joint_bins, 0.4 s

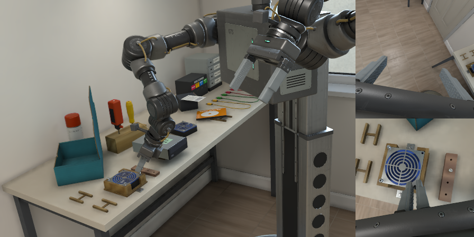R joints 89 -6 -130 97 -74 -26 52, 514 -112 845, 43 -29 -86, -55 -83 0, 8. L joints 32 120 1 143 -63 10 -32, 373 459 1256, 64 3 -76, 2 -100 -2, 110. Torso joints 785. Base. Camera 790 1183 1520, -30 -88 -35, -93 36 -10

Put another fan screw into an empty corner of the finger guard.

126 127 127 125 129 127 126 16 128 128 128 128 128 128 128 255 128 128 128 128
